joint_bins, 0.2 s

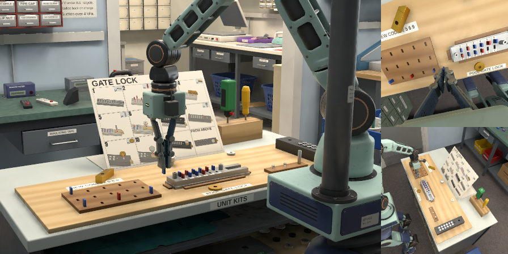R joints -55 23 -21 110 11 48 28, 385 276 980, 0 1 -100, 1 -100 -1, 4. Torso joints 375. Base. Camera -841 912 1395, 84 -49 -23, -50 -86 0

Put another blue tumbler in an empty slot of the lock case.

144 118 125 144 126 122 108 0 128 128 128 128
